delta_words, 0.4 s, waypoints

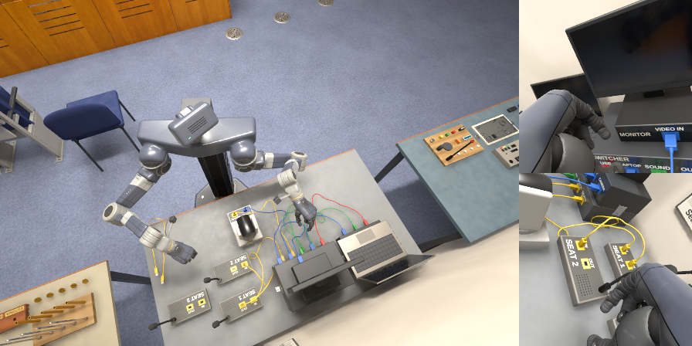R -327 1258 185, -4 100 1, 92 4 -38, 16, tips 15 25 125, 15 69 125, 6 43 74, -10 40 66, -22 39 59. L 199 1161 284, 4 88 -47, -74 34 58, 16, tips 15 -25 124, 16 -69 125, 6 -43 74, -10 -40 66, -22 -39 59. Base. Camera 1477, 0 90 43, 100 0 0

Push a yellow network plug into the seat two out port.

R left 53 down 3 near 3 tipaway 6 cw 27 tipright 6 open 1t500500500i500500500m500500500r500500500l500500500 L right 0 open 1t500499500i500500500m500500500r500500500l500500500 B500500500
